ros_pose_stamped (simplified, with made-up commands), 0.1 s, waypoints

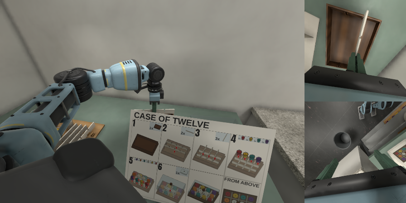R 330 -303 189, 0 1 -100, 0 100 1, 110. L 553 401 107, 1 0 -100, 73 68 0, 3. Base. Head 42 35. Camera 157 59 525, 61 55 -57, 67 -74 0
right_pose: {position: {x: 0.3300, y: -0.3028, z: 0.1890}, orientation: {x: 0.001, y: -1.000, z: -0.004, w: 0.001}}
right_gripper: {position: 0.1100}
left_pose: {position: {x: 0.5528, y: 0.4014, z: 0.1073}, orientation: {x: 0.401, y: 0.916, z: 0.001, w: 0.003}}
left_gripper: {position: 0.0030}
base: {forward: 0.0000, left: 0.0000, turn_left: 0.000}
head: {pan: 0.734, tilt: 0.610}

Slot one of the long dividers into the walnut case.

right_pose: {position: {x: 0.3299, y: -0.3022, z: 0.1891}, orientation: {x: 0.000, y: -1.000, z: 0.000, w: 0.000}}
left_pose: {position: {x: 0.5533, y: 0.4018, z: 0.0952}, orientation: {x: 0.400, y: 0.917, z: -0.003, w: 0.002}}
left_gripper: {position: 0.0000}
base: {forward: 0.0000, left: -0.0001, turn_left: 0.000}
head: {pan: 0.724, tilt: 0.613}
